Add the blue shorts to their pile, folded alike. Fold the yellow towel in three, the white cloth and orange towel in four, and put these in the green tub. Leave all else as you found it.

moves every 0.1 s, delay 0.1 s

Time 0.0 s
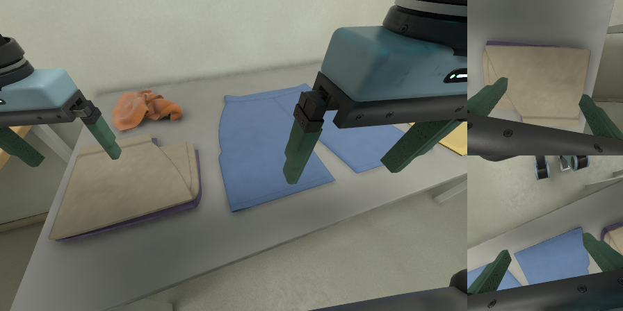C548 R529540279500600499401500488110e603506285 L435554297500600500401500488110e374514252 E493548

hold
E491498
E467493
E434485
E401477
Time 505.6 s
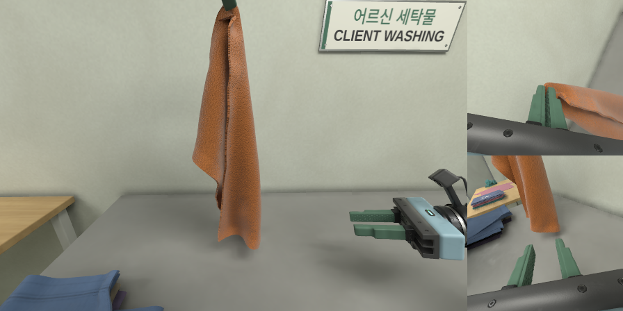C520 R557566322414530540542501591032e641557232 L499466341529541587519586453004e432499274 E500520

R469501495498513496500e500487503 L502492507
R473500497498511497500e498487508 L501494507
R477501497498510497500e496491511 L501495505
R478501498498510497500 L501495504
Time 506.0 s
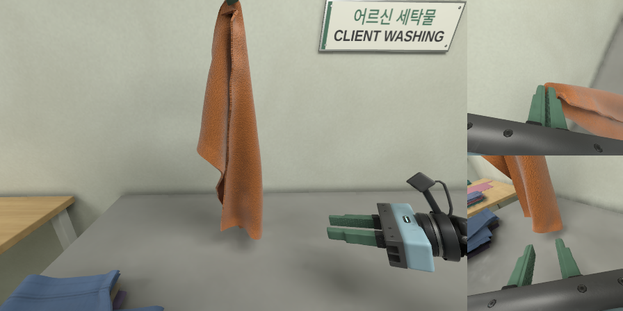C520 R544566320424537554558501581032e640552235 L499463344529541587519586453004e436497273 E500520

R478501498498510497500 L501496503
R478501499498510498500 L501497503
R478502500498511498500 L501498503
R475501500498513498500e485506531 L501497502
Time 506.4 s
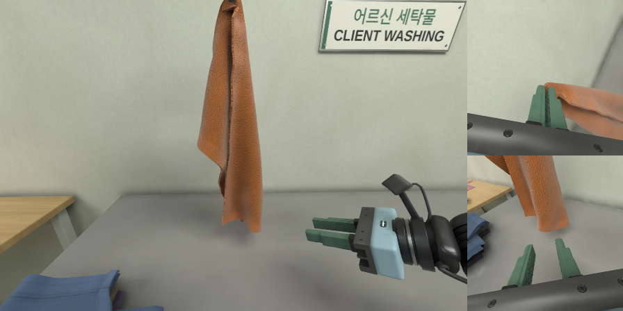C520 R535567320433540562568500573032e637550243 L500462345529541587519586453004e438496272 E500520

R470502500498516499500 L501497502
R466502501499518500500 L500498502
R465501502499519500500 L500499502
R465501503499519500500e448502555 L501498501
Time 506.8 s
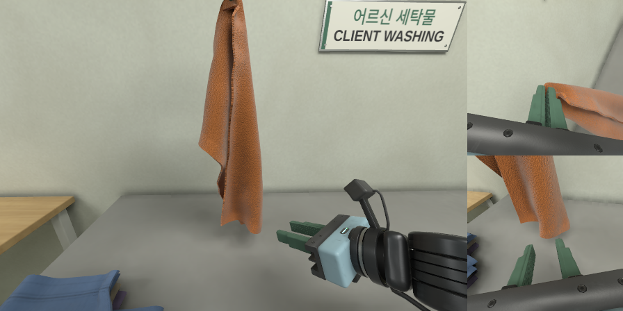C520 R521568320451543576584500554032e623554264 L500461346529541587519586453004e439496271 E500520

R466503503498519500500e442498551 L501498501
R467503503498519500500e437497545
R467503504498519499500e433497539 L500498501
R467504505498519499500e432491532
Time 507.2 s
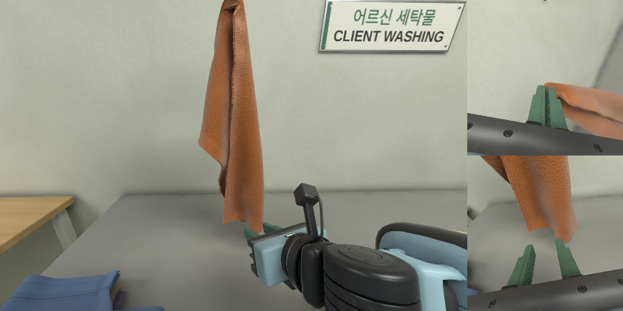C520 R505569322477546586597501526032e597554284 L500461347529541587519586453004e440495271 E500520

R469505505498519499500e434480523
R473504504499517499503e443475515
R480502503499513499500e457476507 L500499500
R488502502499508500500e473482502
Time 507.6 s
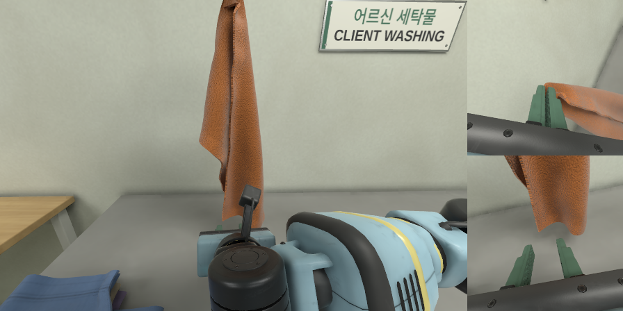C520 R495570324497547588600500503035e573545291 L500460347529541587519586453004e441495271 E500520

R495500502
hold
hold
hold
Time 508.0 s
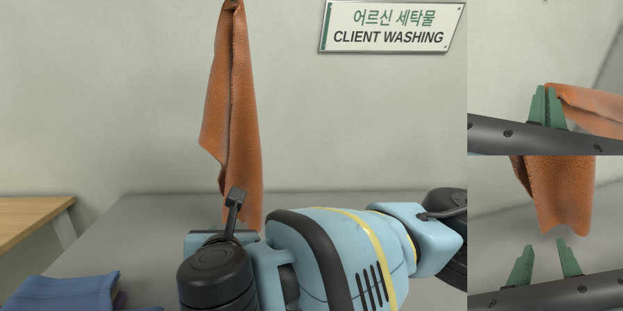C520 R494571324498547588600500502035e571543291 L500461347529541587519586453004e440495271 E500520

hold
hold
hold
hold
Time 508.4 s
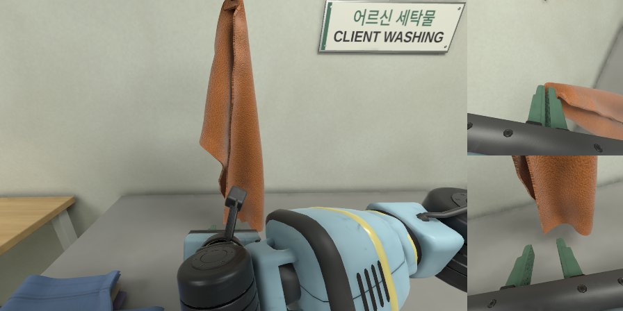C520 R494571324498547588600500502035e571543291 L500461347529541587519586453004e440495271 E500520

hold
hold
hold
hold
